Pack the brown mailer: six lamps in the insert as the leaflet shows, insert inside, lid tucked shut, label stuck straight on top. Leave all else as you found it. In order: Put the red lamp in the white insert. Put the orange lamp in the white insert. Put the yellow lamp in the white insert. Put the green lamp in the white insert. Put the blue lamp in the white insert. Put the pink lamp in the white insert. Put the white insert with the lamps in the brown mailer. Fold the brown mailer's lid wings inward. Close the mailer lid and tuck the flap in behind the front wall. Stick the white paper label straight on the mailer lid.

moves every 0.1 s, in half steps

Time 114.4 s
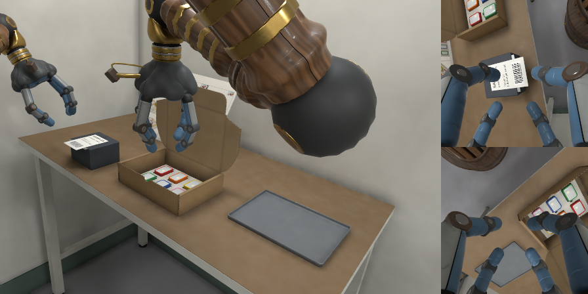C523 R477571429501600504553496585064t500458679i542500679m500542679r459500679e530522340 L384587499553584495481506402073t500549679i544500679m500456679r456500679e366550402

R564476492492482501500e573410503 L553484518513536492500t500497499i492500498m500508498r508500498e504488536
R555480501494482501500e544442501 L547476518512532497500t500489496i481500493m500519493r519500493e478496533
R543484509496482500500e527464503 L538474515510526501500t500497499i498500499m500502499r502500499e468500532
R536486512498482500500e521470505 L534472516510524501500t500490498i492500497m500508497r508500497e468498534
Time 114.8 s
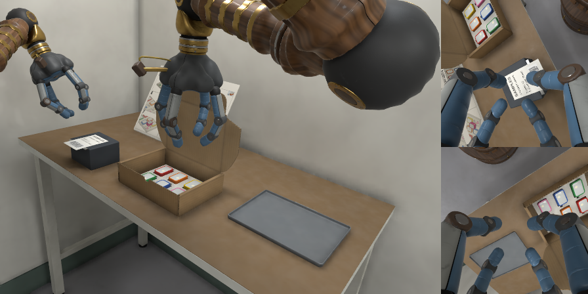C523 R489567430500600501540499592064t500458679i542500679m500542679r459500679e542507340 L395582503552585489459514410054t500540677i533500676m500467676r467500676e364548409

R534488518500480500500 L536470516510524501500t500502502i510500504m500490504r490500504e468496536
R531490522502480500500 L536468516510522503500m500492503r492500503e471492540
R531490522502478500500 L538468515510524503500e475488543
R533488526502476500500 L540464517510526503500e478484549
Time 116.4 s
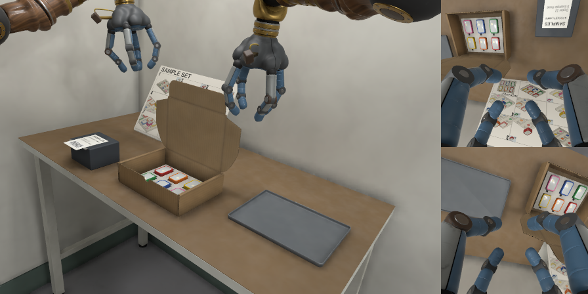C523 R526557459495600505457493590064t500458679i542500679m500542679r459500679e552485352 L438547524521597487402520491063t500542679i542500679m500459679r459500679e364520454

R531488524504478500500e503484522 L538466515510524503500
R520490518504484500500 L526474511508518503500
R509492511502490500500 L515482506506512501500
R504494503 L504490501
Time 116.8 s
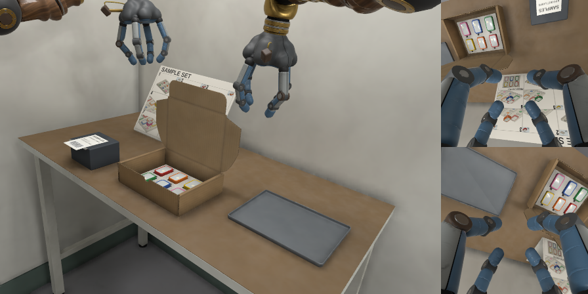C523 R530555463493600506447491585064t500458679i542500679m500542679r459500679e552482355 L444543526518598490402518504063t500542679i542500679m500459679r459500679e368513459

hold
hold
R496498499
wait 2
R496498499 L496498499
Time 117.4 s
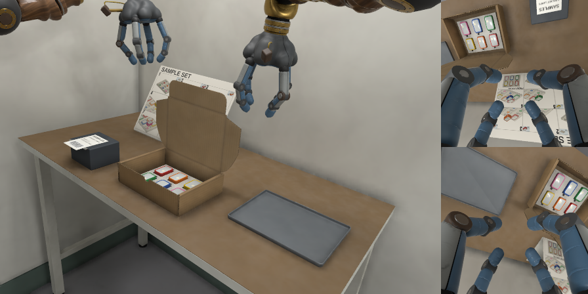C523 R530555463494600506448491585064t500458679i542500679m500542679r459500679e552482355 L444543526518598490402519504063t500542679i542500679m500459679r459500679e368513459

R494498499 L494498499
hold
hold
hold
Le497490508
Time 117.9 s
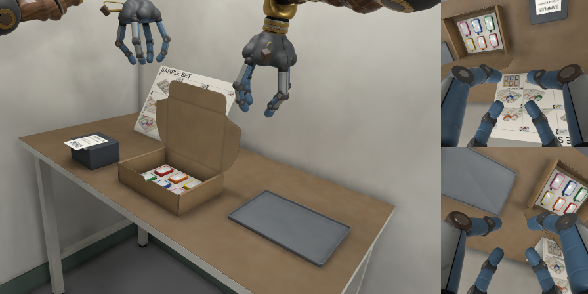C523 R530555463494600506448491585064t500458679i542500679m500542679r459500679e552482355 L443543526518598490402519504063t500542679i542500679m500459679r459500679e368513459

Le482484518
Le473480526
Le469478528
Le469476528
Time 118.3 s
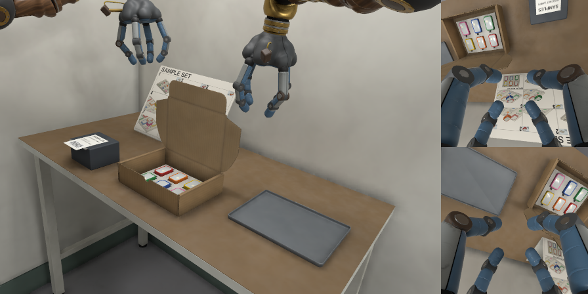C523 R530556463494600506448491585064t500458679i542500679m500542679r459500679e552482355 L444543526518598490402518504063t500542679i542500679m500459679r459500679e362511463

Le469472528
Le471470528
Le471468528
Le473466528
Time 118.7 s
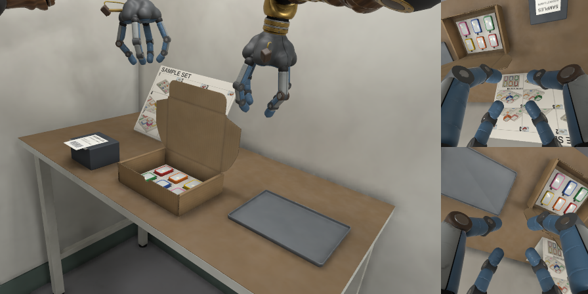C523 R530555463494600506448491585064t500458679i542500679m500542679r459500679e552482355 L444543526518598490402518504063t500542679i542500679m500459679r459500679e354505469

Le473462528
Le475460527
Le477460527
Le479458527
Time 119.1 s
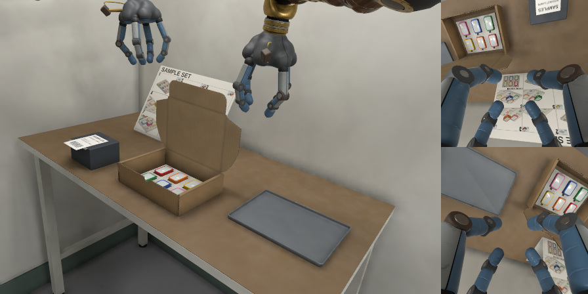C523 R530556463494600506448491585064t500458679i542500679m500542679r459500679e552482355 L444543526518598490402518504063t500542679i542500679m500459679r459500679e347498474

Le481454525
Le483452524
R496498499 Le485450524
Le487448522
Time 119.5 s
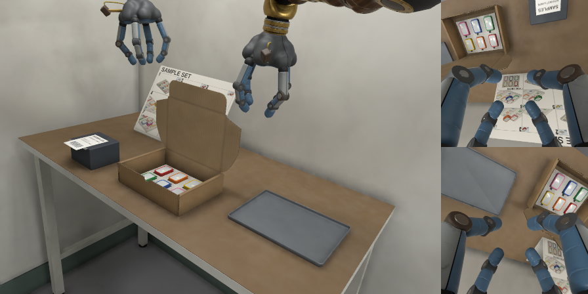C523 R530556463494600506448491585064t500458679i542500679m500542679r459500679e552482355 L444543526518598490402518504063t500542679i542500679m500459679r459500679e342488479

Le494456517
hold
hold
hold
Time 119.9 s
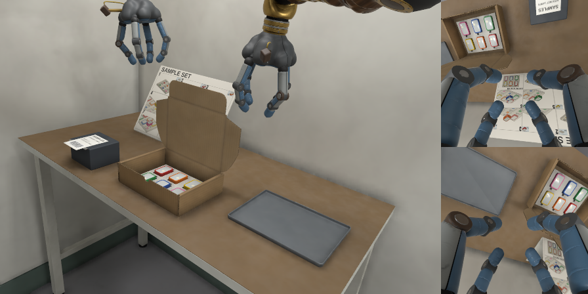C523 R530556463494600506448491585064t500458679i542500679m500542679r459500679e552482355 L443543526518598490402518504063t500542679i542500679m500459679r459500679e340483481

R495502505500496498500 L505508495502506502500
R489506509500492496500 L515520494506514503500
R486510514498490496500 L525532493509522507500
R484512518496488497500 L529538490511530509500
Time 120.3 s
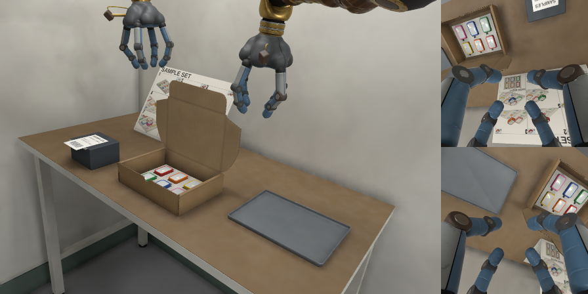C523 R528557465495600505443493582064t500458679i542500679m500542679r459500679e552482358 L447547526514599492402515514063t500542679i542500679m500459679r459500679e345483481

R480514521495484495500 L533542488511534511500
R480514521497484494500 L533542488511534511500
R480516521497486494500 L531542488511532511500e565490492
R478518521495486495500 L531542486509530511500
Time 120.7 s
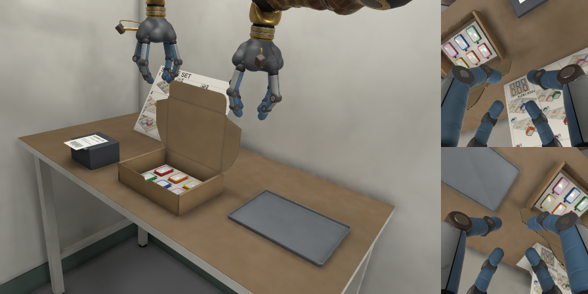C523 R525561470498600501434498575064t500458679i542500679m500542679r459500679e549481366 L454558524504600497409505540063t500542679i542500679m500459679r459500679e357482480

R472528522498490496500 L532548482507522507500
R469540524500494498500 L533558476504512503500
R467548524500500500500e475522541 L533558474502504502500
R465550525500506500500e473522542 L531552472502496500500
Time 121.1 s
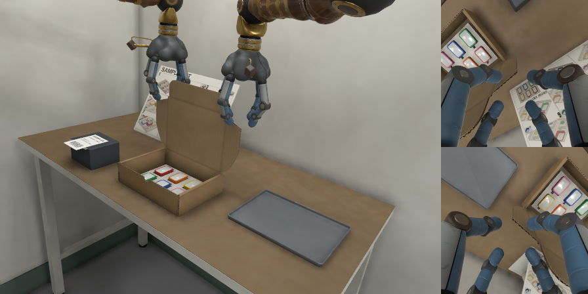C523 R519570475500600499430500572064t500458679i542500679m500542679r459500679e545484375 L462570520500600499414500550063t500542679i542500679m500459679r459500679e368485476

R467540524502514500500 L529540474502484500500
R470526522502524498500 L523526477500476500500
R481512512502532498500 L514512486500470498500
R490504503502534500500 L501504494502466498500
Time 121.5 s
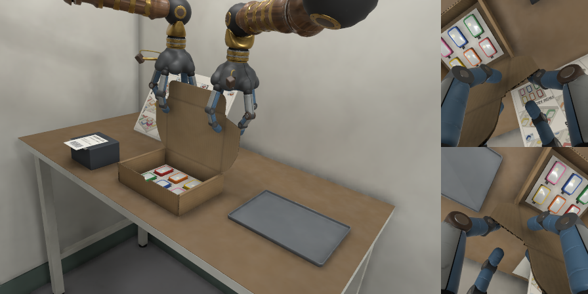C523 R514577479500600499441500580064t500458679i542500679m500542679r459500679e540489380 L468576516499600499408500538063t500542679i542500679m500459679r459500679e374488472

R500498496502536500500 L494500497502464500500
R501498492500536500500 L492498499500462500500e506498497
R499498492500536500500e496508500 L490498499500462498500
R499498492500538500500e496508500 L490498499500464500500
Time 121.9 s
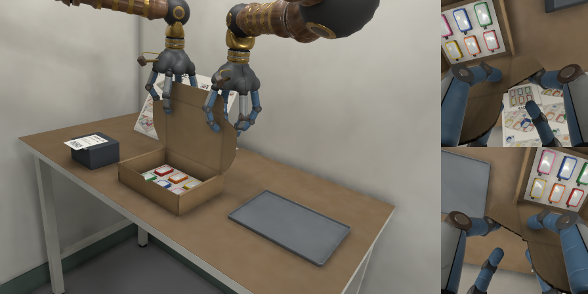C523 R514577479500600500468500595064t500458679i544498679m500542679r459500679e540492378 L467577516500600500400500508064t500542679i544502680m500459679r459500679e373489472

R497498490500538500500e494512499 L489498495500462500500i497497499
R493498491500538500500i497504500e494514497 L489498491500462500500i496496499
R487498490500538500500i496505500 L490498485500464500500i496495499
R481498490500532498500 L494498481500468500500i496494499
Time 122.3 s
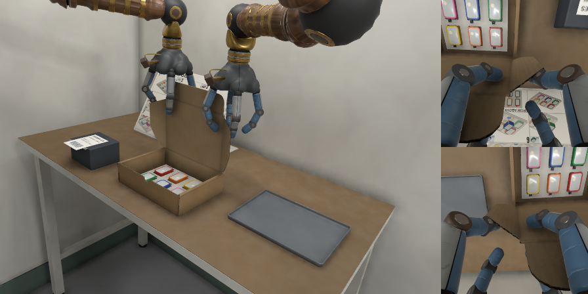C523 R514577476499600500496500600064t500458679i542497679m500542679r459500679e540495375 L465577515500600500402499480063t500542679i542503679m500459679r459500679e370491472

R471496496500518498500i497506499 L499496472500482500500
R462496499500502500500 L504496465500498500500i498494499
R458498501500484500500t500501499i499504499 L509498461500516500500
R456500499502470500500t500503499 L511500458502528498500i500498500
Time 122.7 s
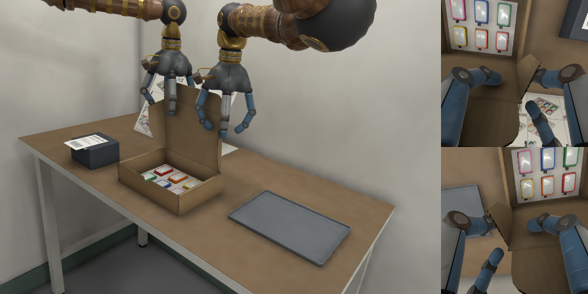C523 R508577476500600500498500600067t500455680i540503678m500542679r459500679e538497376 L466577509500600500402500478066t500544680i540497678m500459679r459500679e368493472

R455502492505470495500i501498500 L503502455505530495500t500497499i502502501
R455506481511474491500t500505499i502497501e503500494 L490506455511526493500t500496499i502503501
R454510469518480484500t500505498 L476510451519520488500e432528504
R457512461522488479500t500505498 L468514450524514483500t500495499i501502500e417536500
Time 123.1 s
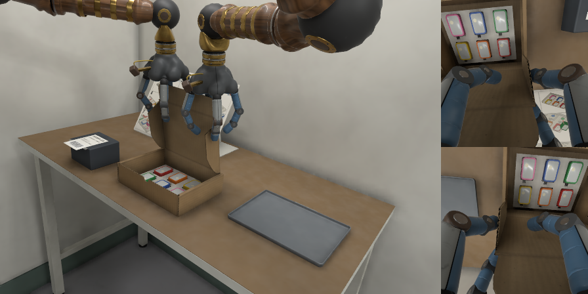C523 R500579472507599508478493597066t500456679i541501679m500542679r459500679e540497373 L464579500506599509400506497066t500544679i541499679m500459679r459500679e358497473

R463510464520492483500t500505498 L472512457520508483500t500495499e429536493
R473508475515494488500t500505499 L482508468512504486500e455526492
R484506488507496495500 L492506483507504493500t500496499
R492502497t500505499 L497504492502502498500
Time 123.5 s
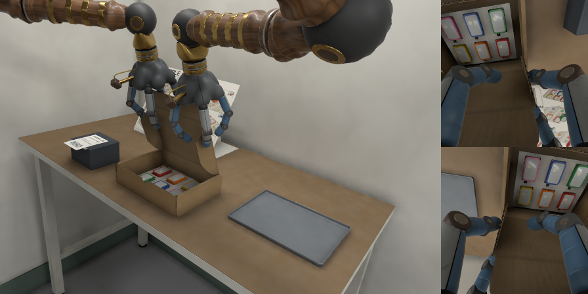C523 R495581467516597520473485595064t500458679i541500679m500542679r459500679e541500366 L460580494516597521401515503064t500542679i542500679m500459679r459500679e346503471

Lt500496498
hold
hold
hold
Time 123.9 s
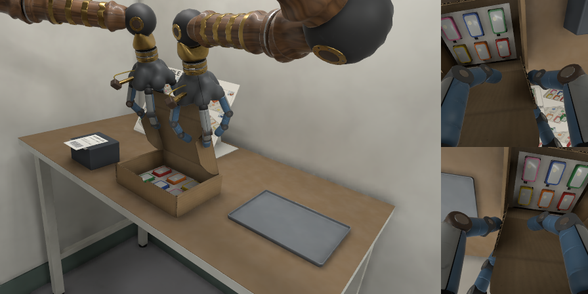C523 R495581467516597520473485595063t500459679i541500679m500542679r459500679e541500367 L460580495516597521401515503063t500541678i542500679m500459679r459500679e345503471

R489506493505500495500 L495508489503502496500
R482514484511498491500 L487516479509502493500
R474524473516498486500 L476524469517502488500
R468530466522496483500 L471530461522502483500t500498500
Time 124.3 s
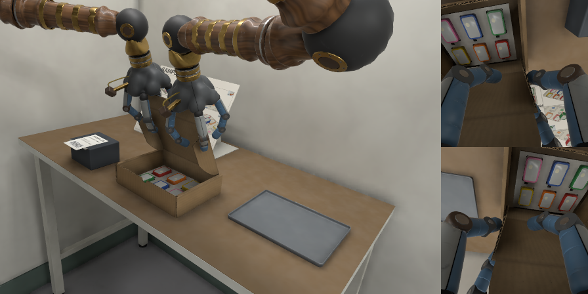C523 R493584464522594527471480594062t500460678i541500679m500542679r459500679e540503363 L458583492520594527402520505062t500541678i542500679m500459679r459500679e339507469

R465538462524496481500t500502500 L469538462524504481500
R469542464524496479500t500501500 L469542464526504481500
R474546467524498479500 L474546469526502481500t500499500e446548456
R476546471524498481500 L476548471524502481500e452544456
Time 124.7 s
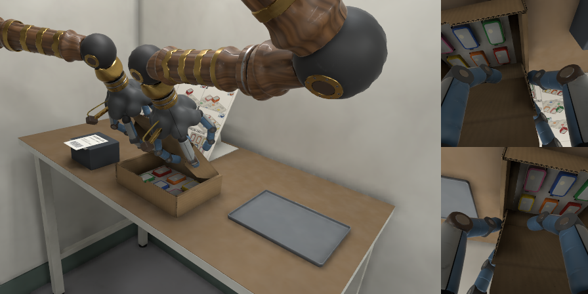C523 R488591458533585541466470589062t500460679i541500679m500542679r459500679e537511356 L453591486532585542405530511062t500540678i542500679m500459679r459500679e326518461

R480540468520498483500 L472540473520502483500
R484528466516500486500t500500499 L471528475517502488500
R483512460511500491500 L467512476511500493500t500499500
R482502456 L461502475505500495500
